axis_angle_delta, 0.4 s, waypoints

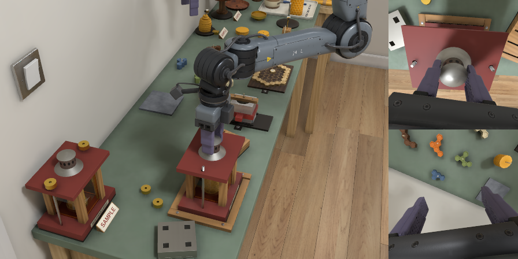R 218 -326 268, 0 0 -100, 0 100 0, 94. L 349 307 182, 0 0 -100, -69 -73 0, 43. Base. Camera 639 1112 869, -23 -76 -60, -96 29 0

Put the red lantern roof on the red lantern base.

right position: 0.0 0.0 0.0
left position: 0.0 0.0 -0.1; rotation: 0.37 0.27 -0.89 0.1; gripper: 5.8
base: 0.0 0.0 0.0
